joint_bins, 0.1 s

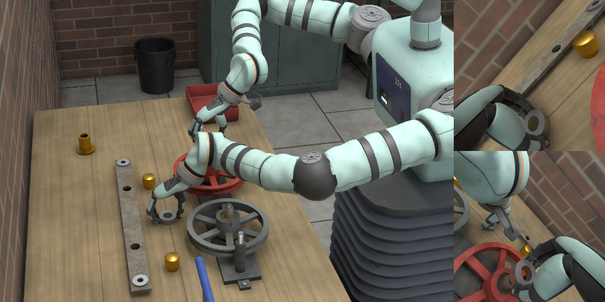R joints 95 57 -84 118 80 -88 115, 515 -109 126, 0 0 -100, 100 0 0, 32, tips 13 17 104, 18 62 105, 3 61 105. L joints 83 24 -77 68 65 -75 94, 638 13 13, 0 0 -100, -100 -1 0, 34, tips 13 -14 104, 18 -61 105, 3 -60 105. Torso joints 217. Base. Camera 760 1247 970, -18 -83 -53, -98 21 0

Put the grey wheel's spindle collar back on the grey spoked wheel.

128 128 128 128 128 128 128 56 128 128 128 128 128 128 128 128 128 128 128 128 128 128 128 128 57 128 128 128 128 128 128 128 129 128 128 128 128 128
